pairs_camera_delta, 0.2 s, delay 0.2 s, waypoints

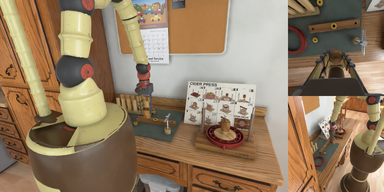R 18 90 1122, 8 92 39, 88 12 -47, 42. Base. Camera 699, -9 -92 -39

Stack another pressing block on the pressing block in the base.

position x=+84 y=-20 z=-57 rotation rx=-0.3 ry=-0.1 rz=-0.7 grip=-10 | base forward=+0 left=+1 turn_left=+0.0
